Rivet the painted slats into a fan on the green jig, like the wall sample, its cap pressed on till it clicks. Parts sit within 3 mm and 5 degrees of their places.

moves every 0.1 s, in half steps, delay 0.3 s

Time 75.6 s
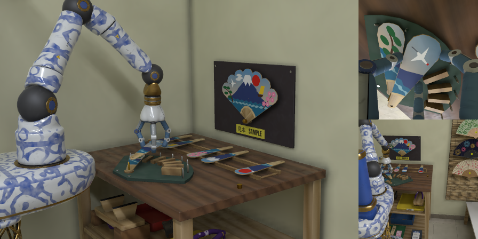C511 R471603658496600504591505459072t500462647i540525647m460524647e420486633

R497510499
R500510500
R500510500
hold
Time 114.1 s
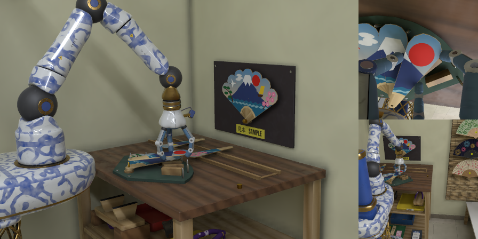C511 R491603633501600506525506403072t500463647i540525646m460525646e434485619

R500508500
R500510500
R500510500
hold
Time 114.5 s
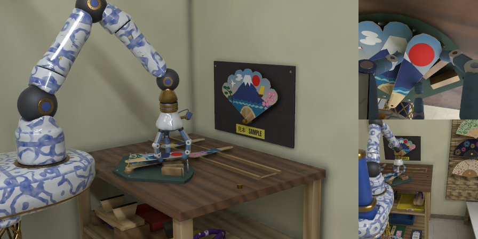C511 R489605634500600507525507403072t500463647i540525646m460525646e433485619

hold
hold
R500504500
R500510500
R500512500
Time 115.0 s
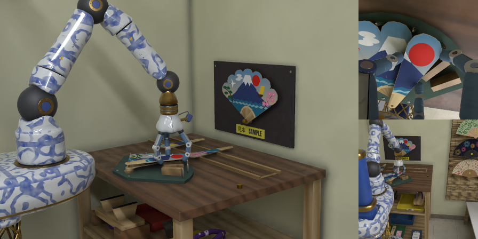C511 R489607634500600507525507403072t500463647i540525646m460525646e434486620

R500510500502500499500
R499506498
hold
hold
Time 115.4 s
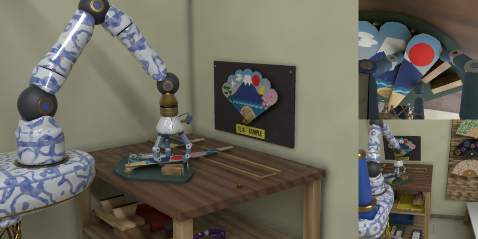C511 R489609634500600507525507403072t500463647i540525646m460525646e435486620

Rt500499500m500499500
Rt500499500i500499500
Ri501500500m499500500
Ri501501500m499501500
Rt500499500i502502500m498501500
Rt500498500i503502500m497502500
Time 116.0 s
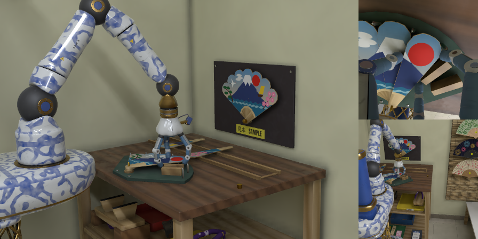C511 R489609634501600508525508403073t500462647i541525646m460525646e436487620

Rt500493500i505502500m495502500
Rt500490500i504501500m497501500
Rt500493500m499499500
Ri503499501m501498501
R501496502m503498500
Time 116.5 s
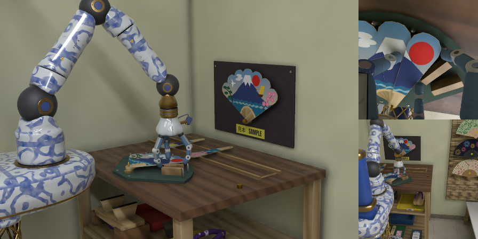C511 R489609634501600508525508403079t500459647i543527646m457527646e436487620

R501478502
R500458506500496500500i502498500
R499452520501478493500
R497458536503458486500i499499500
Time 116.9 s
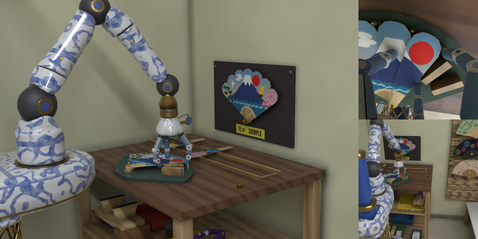C511 R489609634501600508524508403085t500452647i546528647m457525647e436486620

R495470545505440476500i497499500
R493480552507430469500i496499500
R492484555506426463500i496499500
R492486555505426459500i497499500
